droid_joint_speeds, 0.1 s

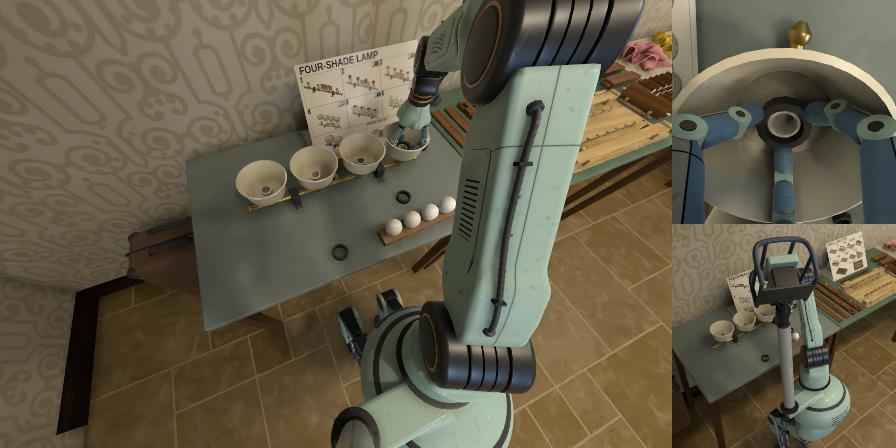R joints 25 28 86 6 57 168, 480 -229 107, 0 1 -100, -96 28 0, 41, tips 0 -28 146, 25 14 146, -25 14 146. Torso joints 196. Base. Head -22 62. Camera 37 186 625, 44 -18 -88, -38 -93 0

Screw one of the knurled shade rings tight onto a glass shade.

[0.02, -0.01, -0.05, 0.03, 0.10, -0.51, 0.81, 0.000, -0.061, 0.020, 0.075, 0.035, 0.030, -0.076, 0.045, 0.030, 0.000, 0.000, 0.000, 0.00, 0.00, 0.00]
